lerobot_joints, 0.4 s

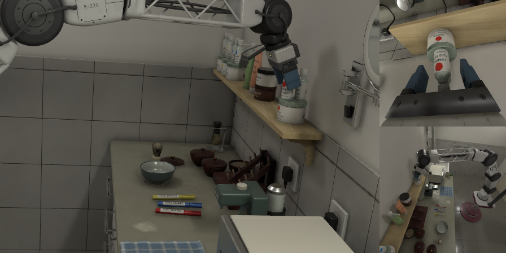R joints -18 28 10 55 -9 64 20, 1078 322 446, 42 0 -91, 0 100 0, 70. Camera 546 -1101 713, 18 95 -27, 98 -16 9
{"j1.pos": -18.2, "j2.pos": 27.7, "j3.pos": 10.4, "j4.pos": 54.7, "j5.pos": -8.7, "j6.pos": 63.6, "j7.pos": 20.4, "grip.pos": 74}

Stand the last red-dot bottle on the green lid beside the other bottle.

{"j1.pos": -19.0, "j2.pos": 23.0, "j3.pos": 11.6, "j4.pos": 59.2, "j5.pos": -9.1, "j6.pos": 62.6, "j7.pos": 21.4, "grip.pos": 74}
